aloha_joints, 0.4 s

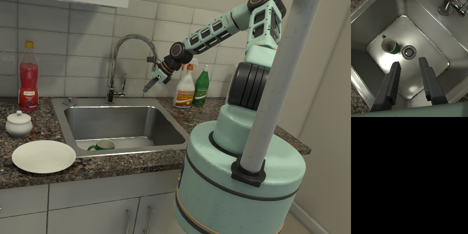R joints 86 59 48 107 -31 17 -45, 484 -377 1069, 53 13 -84, 23 -97 0, 30. Torso joints 356. Camera 8 900 1585, 22 -89 -41, -93 -32 19
[1.508, 1.028, 0.845, 1.866, -0.532, 0.293, -0.784, 0.37, 0.356]

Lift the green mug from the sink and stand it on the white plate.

[1.045, 0.930, 0.493, 1.950, -0.496, 0.127, -0.525, 0.37, 0.356]
